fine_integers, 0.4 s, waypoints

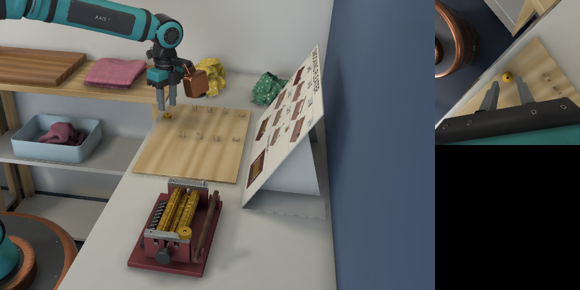R 423 462 57, 0 0 -100, 35 94 0, 36. Camera 984 -684 688, -28 81 -52, 94 34 2
42251,46247,5657,5504,30916,-31,3624

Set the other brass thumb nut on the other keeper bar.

42295,46282,2341,5536,30922,-32,3625
